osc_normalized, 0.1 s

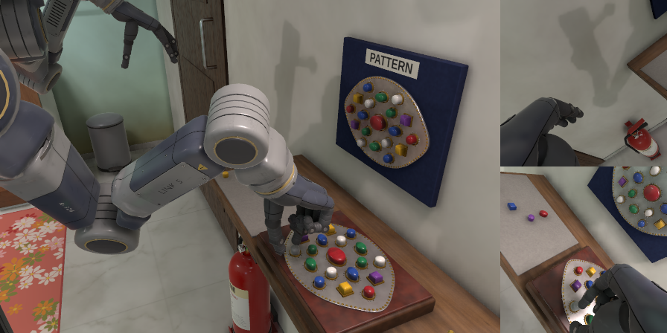R 431 -217 62, -8 -3 -100, 94 34 -8, 8, tips 15 30 124, 15 63 125, 6 43 74, -10 40 66, -22 39 60. L 334 341 232, 0 0 -100, -100 0 0, 96, tips 15 12 123, 21 -106 124, 4 -106 125, -13 -107 122, -28 -104 102. Base. Camera 227 -611 424, 31 83 -47, 93 -37 -4

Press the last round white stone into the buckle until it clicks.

[0.000, -0.002, -0.020, 0.000, 0.000, 0.000, 0.81, 0.000, 0.000, 0.000, 0.000, 0.000, 0.000, 0.000, 0.000, 0.000, 0.000, 0.000, 0.000, 0.000, 0.000, 0.000, 0.000, 0.000, 0.000, 0.000, 0.000, 0.000, -1.00, 0.000, 0.000, 0.000, 0.000, 0.000, 0.000, 0.000, 0.000, 0.000, 0.000, 0.000, 0.000, 0.000, 0.000, 0.000, 0.000, 0.000, 0.000]
